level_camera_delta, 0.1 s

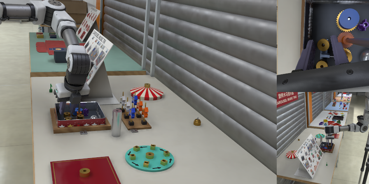R -228 459 1125, -25 89 38, 84 0 54, 31. Base. Camera 509, 2 31 95, 100 -7 0

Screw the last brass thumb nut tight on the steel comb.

R500503500500499500469 B500500500
